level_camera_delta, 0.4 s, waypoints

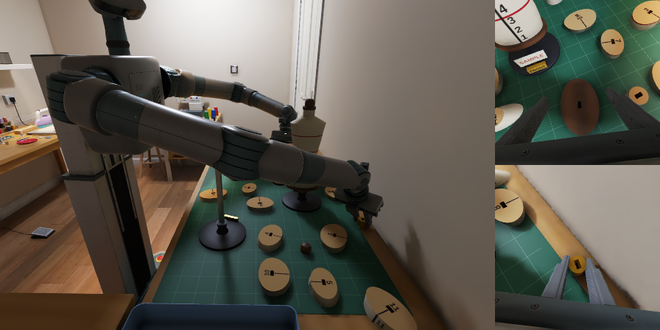R 385 509 688, 41 83 37, 68 0 -74, 31. L 151 458 1044, -17 83 -53, -95 0 30, 112. Base. Camera 528, -1 40 92, 100 2 0

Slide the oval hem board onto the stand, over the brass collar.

R472429495501488499490 L500500500500500500500 B500500500
